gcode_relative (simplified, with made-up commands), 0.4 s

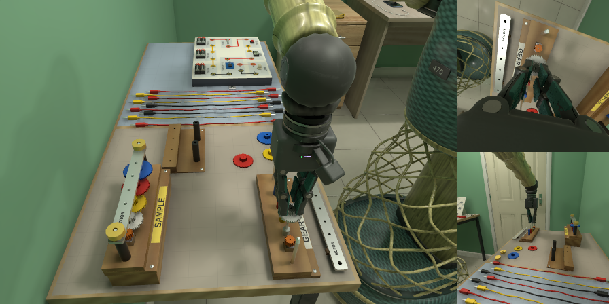R 650 259 105, 0 0 -100, 99 -13 0, 14. Camera 817 576 499, -14 -75 -65, -98 18 1

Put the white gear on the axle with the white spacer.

G91 G1 X-0.1 Y-0.1 Z-6.6 A0.0 B0.0 C0.0 S0.4
